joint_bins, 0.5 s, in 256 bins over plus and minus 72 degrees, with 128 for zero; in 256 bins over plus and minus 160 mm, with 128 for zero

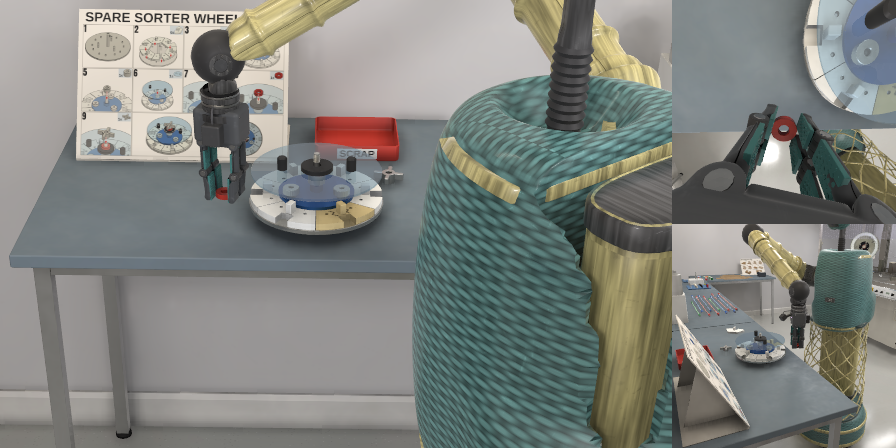R joints 121 15 51 97 -59 -62 -62, 734 35 111, -1 -1 -100, -82 -58 1, 28. Torso joints 617. Base. Camera -724 931 958, 69 -54 -47, -61 -79 2

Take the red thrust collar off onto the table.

121 124 121 128 122 140 141 0 129 128 128 128
